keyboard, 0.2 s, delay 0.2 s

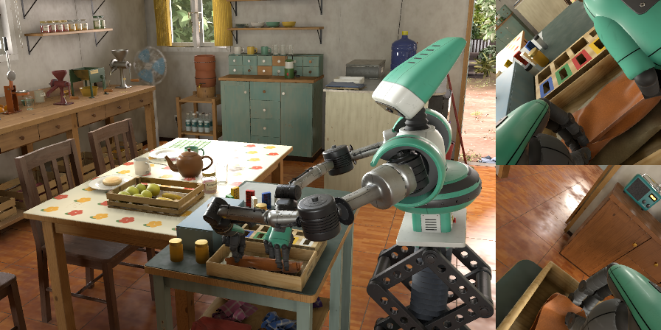R 90 745 1400, 0 100 1, -34 1 -94, 0, tips 19 41 123, 27 52 125, 6 45 125, -11 43 56, -22 42 51. L -52 745 1454, 0 100 0, -35 0 -94, 0, tips 18 -41 123, 22 -56 124, 7 -51 125, -10 -43 56, -22 -42 51. Base. Camera 1594, -1 29 96, 100 2 0

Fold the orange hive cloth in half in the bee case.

R> a1 f1 L> a1 f1
